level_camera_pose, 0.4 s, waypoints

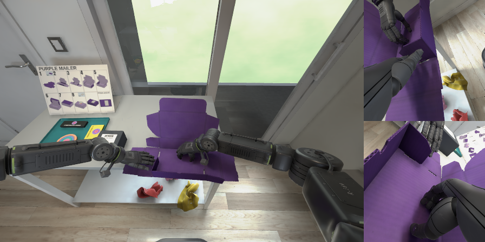R 20 601 342, 0 100 0, -95 0 32, 37, tips 13 15 104, 18 65 105, 3 65 105, -10 66 102, -24 68 92. L -204 591 283, -8 100 -5, -94 -9 -34, 25, tips 47 -87 62, 22 -120 82, 4 -129 86, -15 -122 82, -34 -103 71. Base. Head 0 45. Camera 1415, 0 71 71, 100 0 0
R505650336500600500405500532037t500500500i500500500m500500500r500500500l500500500 L449648321492600495406491466025t500500500i500500500m500500500r500500500l500500500 B500500500 E500500

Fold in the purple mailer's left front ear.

R506653335501600499405502532044t498496501i500501500m499503501 L460652326495600497402494483024i500501500m500499499r500501501
